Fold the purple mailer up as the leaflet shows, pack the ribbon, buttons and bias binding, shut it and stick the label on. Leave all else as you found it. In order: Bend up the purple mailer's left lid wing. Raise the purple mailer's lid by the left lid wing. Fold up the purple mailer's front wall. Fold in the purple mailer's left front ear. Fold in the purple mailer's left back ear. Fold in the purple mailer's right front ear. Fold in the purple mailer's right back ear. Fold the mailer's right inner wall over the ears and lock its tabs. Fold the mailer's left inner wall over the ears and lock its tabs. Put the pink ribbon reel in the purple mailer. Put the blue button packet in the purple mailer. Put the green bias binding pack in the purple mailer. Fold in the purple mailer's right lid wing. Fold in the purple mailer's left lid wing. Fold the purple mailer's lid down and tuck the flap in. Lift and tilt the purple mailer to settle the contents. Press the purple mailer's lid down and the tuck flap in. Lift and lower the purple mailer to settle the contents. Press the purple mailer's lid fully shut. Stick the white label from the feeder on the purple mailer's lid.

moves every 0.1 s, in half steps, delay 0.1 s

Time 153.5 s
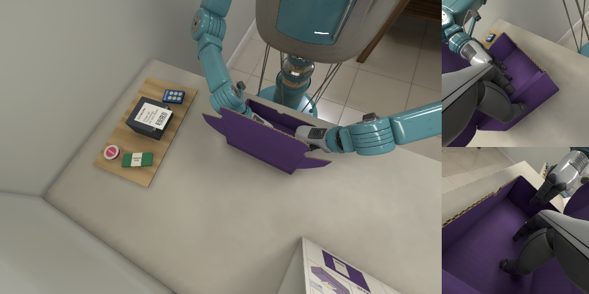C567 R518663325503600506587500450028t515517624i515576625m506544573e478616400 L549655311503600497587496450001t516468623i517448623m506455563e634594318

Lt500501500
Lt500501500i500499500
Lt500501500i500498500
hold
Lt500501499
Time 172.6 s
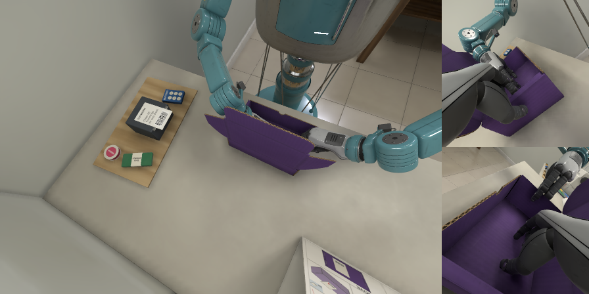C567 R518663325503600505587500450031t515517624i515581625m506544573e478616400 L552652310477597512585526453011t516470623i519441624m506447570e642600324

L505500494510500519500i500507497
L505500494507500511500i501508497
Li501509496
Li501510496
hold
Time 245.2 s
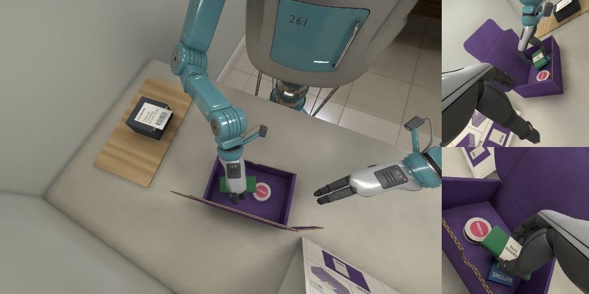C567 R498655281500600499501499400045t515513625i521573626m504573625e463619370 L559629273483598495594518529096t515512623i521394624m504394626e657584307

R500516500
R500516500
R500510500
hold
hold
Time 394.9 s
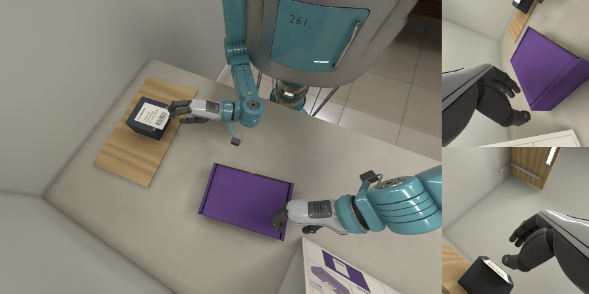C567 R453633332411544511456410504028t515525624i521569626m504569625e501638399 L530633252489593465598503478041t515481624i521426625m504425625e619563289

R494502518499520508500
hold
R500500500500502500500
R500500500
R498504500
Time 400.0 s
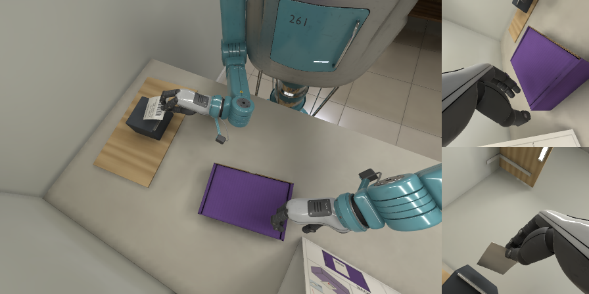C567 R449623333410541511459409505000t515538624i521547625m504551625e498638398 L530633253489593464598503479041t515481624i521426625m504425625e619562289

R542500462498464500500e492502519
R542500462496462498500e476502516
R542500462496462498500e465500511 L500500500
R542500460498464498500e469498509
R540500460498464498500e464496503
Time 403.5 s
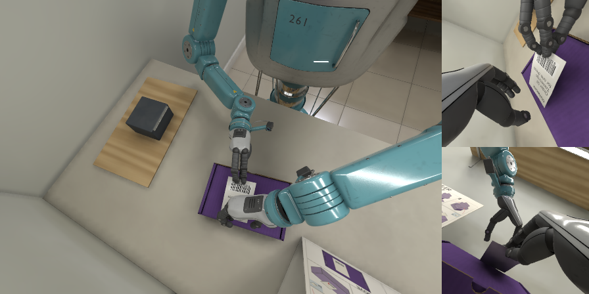C567 R500635282495543410487410458000t515538624i522548625m504551624e467630397 L496634256489593465598503479041t515481624i521426625m504425625e587569293

R503528512509496507500 L490532521
R503518506 L506538521
L506538519
R500502500502500500500 L503530512
R498500500 L502520504e496504502
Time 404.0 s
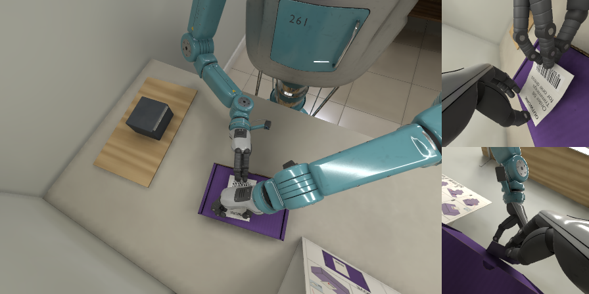C567 R501640284495547412491412454000t515538624i522548625m504551624e466630399 L495643261489593464598503479041t515481624i521426625m504425625e586572294

L502518500
L500514498
L500510500
Rt503511496m501496498
hold
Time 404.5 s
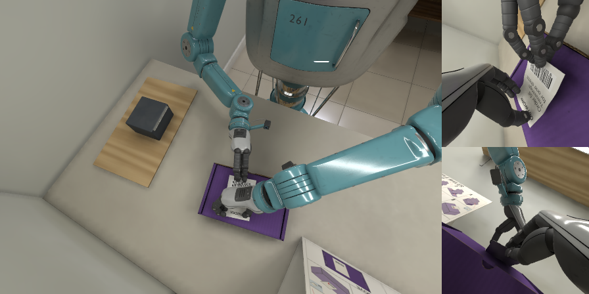C567 R501639284495547412491412454000t515539624i522549625m504551624e466630399 L495644262488593465598504479040t515481624i521427625m504425625e585573295

Li501498500
Rt502509497i499496499m500497499 L502510498
Rt501503499i500499499m500499499
Rt500499500i500501500m500501500 Li500497501
Rt500498500i500501500m500502500 Lt501500500
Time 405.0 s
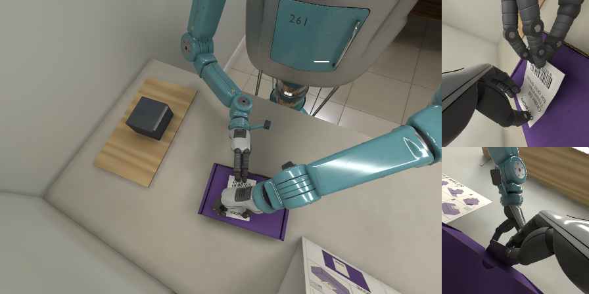C567 R501639284495547412491412454000t515538624i522550625m505551624e466630399 L495644261489593464598504479040t515481624i521426625m504425625e585573295

Rt500498500i500501501m500502500
Rt500497500i500502501m500503500
Rt501494500i500506501m500506500 Li501498500
R500500500t501488500i499513500m500511500 Lt501499500
Rt501488500i499513500m500510501
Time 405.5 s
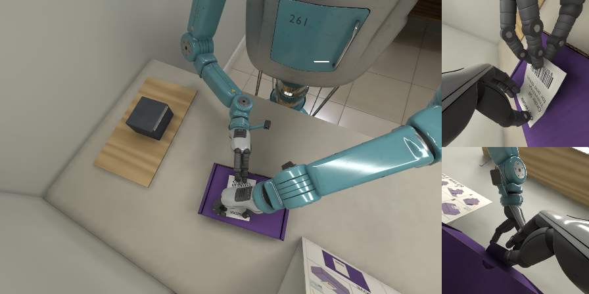C567 R501639284495547412491412454011t515531624i521555627m505558624e466630399 L495644261488593464598504479041t515481624i521425625m504425625e585573294

Rt501489500
Ri500505499
hold
Rt501499500
Rt501501500
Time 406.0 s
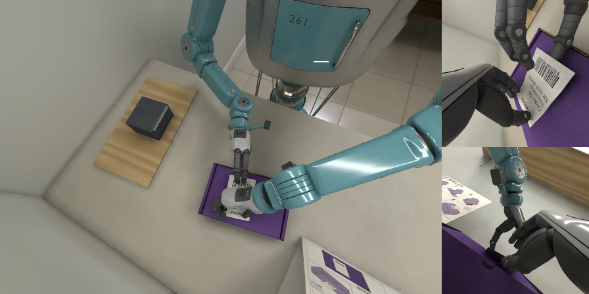C567 R501639284495547412491412454029t515521624i521565626m505565625e466630399 L495644261489593464598504479041t515481624i521425625m504425625e585573294

Rt502502500 Li500499501
Rt502503500
Rt500505500
R500502502t499506500 L502510500
R501500506t499505500
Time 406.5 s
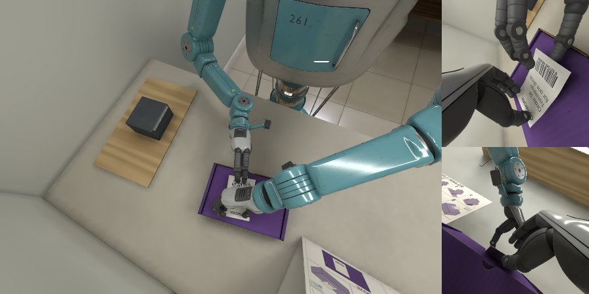C567 R501639284495547412491412454024t516525624i521565626m505565625e466630399 L495644261488593464598504479041t515481624i521425626m504425625e585573294

R501500508 Li501499500
R501500510
R506500519t500501500
R509500527
R506502521
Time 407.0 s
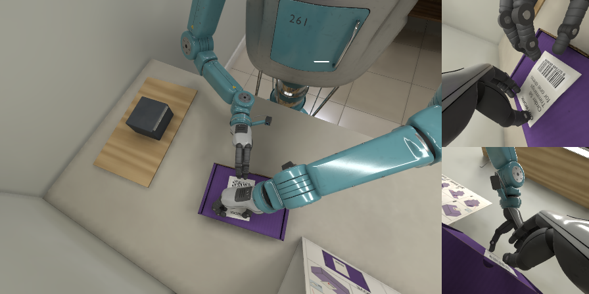C567 R503639289495547412491412454021t515529624i521565626m505565625e466631403 L495644261489593464598504479041t515481624i521425626m504425625e585573294

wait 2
Li501500500
Lt501500500i500501500
R500500500
R503500506500506500500
R508502517498518504500 Lt501500501
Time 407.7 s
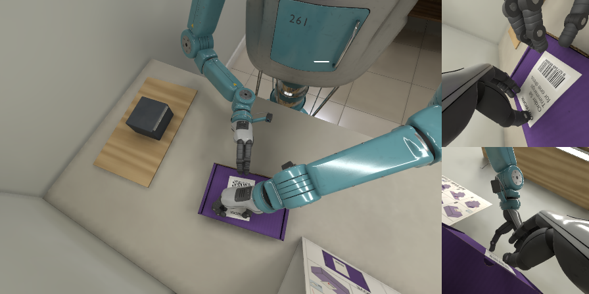C567 R503639291493547412490412454021t515529624i521565626m505565625e467631404 L495644261489593464598504479041t515481624i521425625m504425625e585573294

R514502523497524508500
R518502526497526510500
R514518521497522506500
R507546511
R500552500
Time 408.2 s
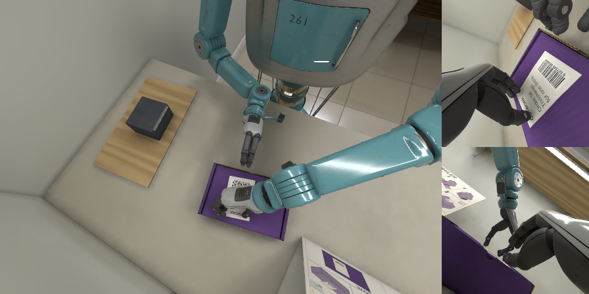C567 R506644296475544414487410458021t515529624i521565626m505565625e478635406 L495644261489593464598504479040t515480625i521425626m504425625e585573295

R497534490 Lt502501500
R496516484
R494508477
R494502481 L505510507
R497500490 L508510521t502501500
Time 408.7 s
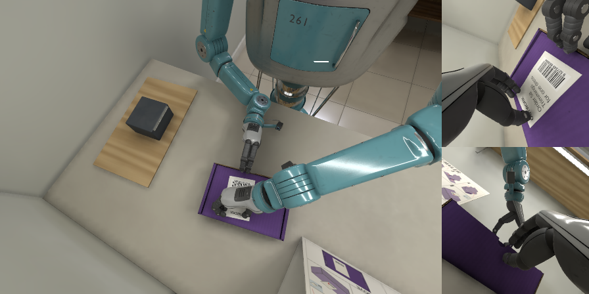C567 R504649293475544414487410458021t515529624i521565626m505565625e478635403 L495644262489593464598504479041t515481625i521425625m504425625e585572294

L511510533
L513512537e511480495
L513512537e515492493
Re494500495 L513512537t503500500e517498494
L512512539t503500499e519508494
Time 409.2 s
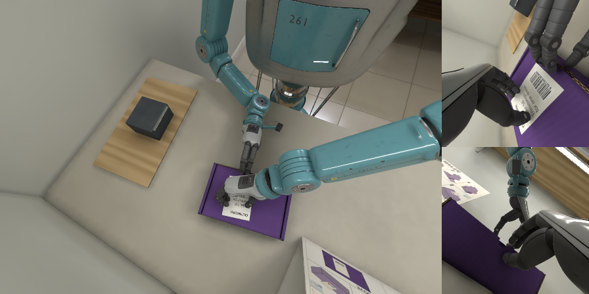C567 R504649292475544414487410458021t515529624i521565626m505565625e478635402 L498645270489593464598504479041t514481625i520426625m504425625e589567293

L512510539t504500499e523518494
L513510537e522522496
L513510535i502500500
L513510537
L511510537t502501501i502499500
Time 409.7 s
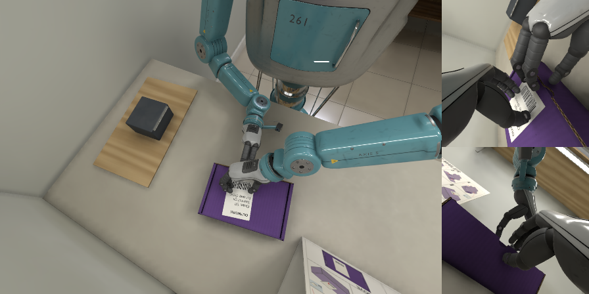C567 R504649292475544414487410458021t515529624i521565626m505565625e478635402 L500645279488593464598504479041t516481623i521426625m504425625e594571291

L509510529t501501501i501500500
Lt500496500i500503500m500501500
L503510506t500492499i499506499m500502499
Lt501491499m500503500
Lt501494500i500504500
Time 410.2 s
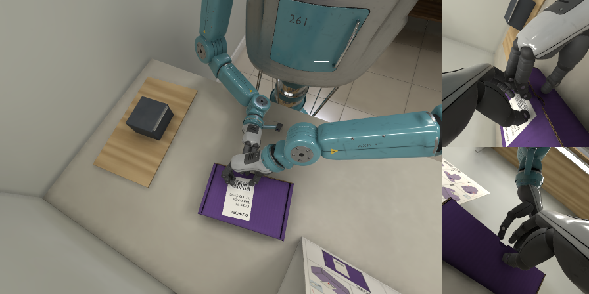C567 R504649292475544414487410458021t515529624i521565626m505565625e478635402 L501645283488593464598504479034t515476623i520428625m504427624e596572291

R491490515t500494500i500506500m500506500 L510490497t501499500i501501500m500500501
R474468542t500489500i500511500m500512500 L523456494504498498500t501502500i501499500
R449454553t500485500i500515500m500515500 L542438486510494501500t500507501i500496501m500498501
R426452543502500500500 L566450478514490501500m500498500e563452490
R427464523i500506500 L567474476514492499500e563466494
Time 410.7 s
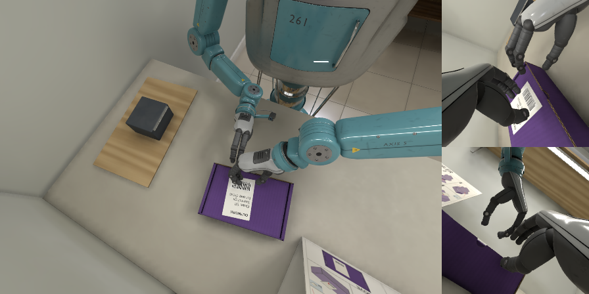C567 R494640301475545414487411457048t515516624i521579626m505579625e467631412 L510636280490595470598505484038t515479624i521426626m504426626e605564289

R461482508502500500500 L538490485508496499500i500499500e532484497
hold
R498500500
hold
R500500500500500500500 L502500500
R470490501506496499500 L527494491506496501500
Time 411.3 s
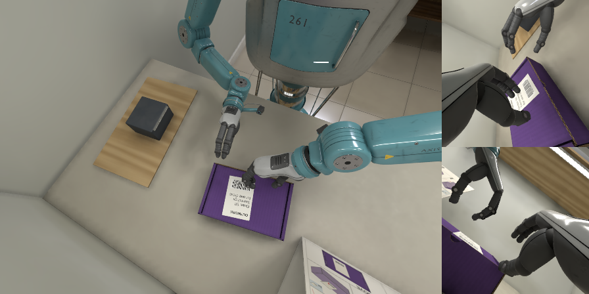C567 R489638303475546415487411456052t515513624i521580626m505581625e463629414 L515634279491596473599506485041t515481624i521425626m504425625e610562289

R427476505512492497500 L562486478514492501500
R401466507516490498500 L585480470518488502500
R399464507516490496500 L589480468520488502500
R429474503512492497500e433432512 L589478468520488500500
R470488501 L589480468520488500500
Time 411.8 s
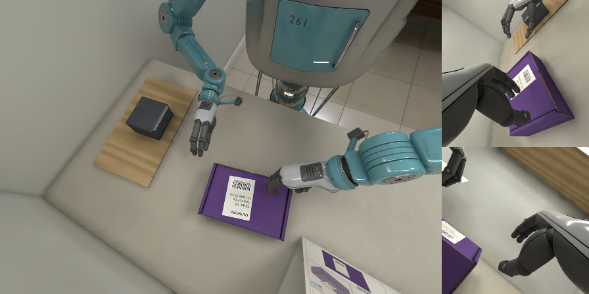C567 R469631304483556419488417445052t515513624i521580626m505581625e444612420 L533630273491599485600508495041t515481624i521425626m504425625e630560291

L591478468520488500500
L591480468520488502500e572506527
L564486478514492501500
L525494490
L502500498
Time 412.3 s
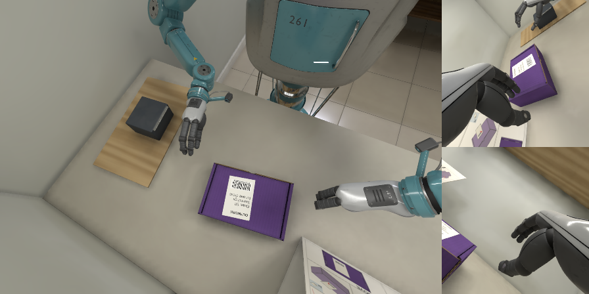C567 R467630304484557420489418444052t515513624i521580626m505581625e443611420 L554625266491600500599509505041t515481624i521425626m504425625e644562296

hold
hold
hold
hold
L498500498
hold
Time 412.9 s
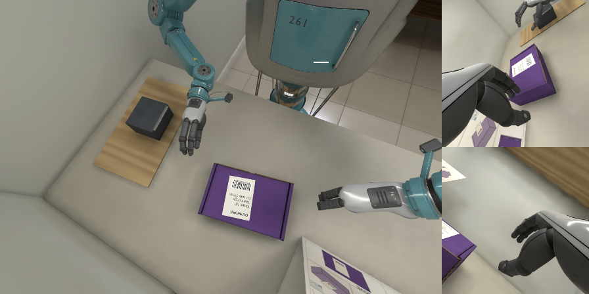C567 R467631304483557420488418444052t515513624i521580626m505581625e443611420 L554625266491600500599509505041t515481624i521425626m504425625e644562296

hold
hold
hold
hold
hold
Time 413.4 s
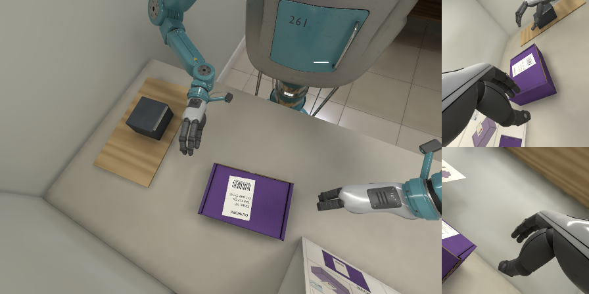C567 R467631304483557420488418444052t515513624i521580626m505581625e443611420 L554625266491600500599509505041t515481624i521425626m504425625e644562296

hold
hold
hold
hold
hold
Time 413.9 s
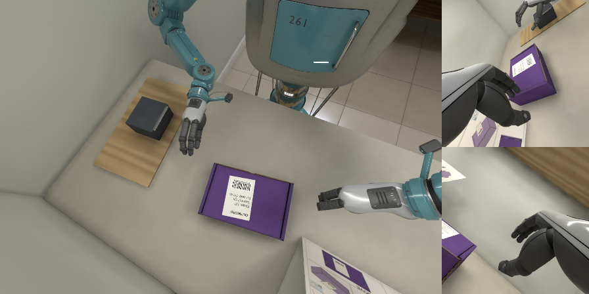C567 R467631304483557420488418444052t515513624i521580626m505581625e443611420 L554625266491600500599509505041t515481624i521425626m504425625e644562296

done
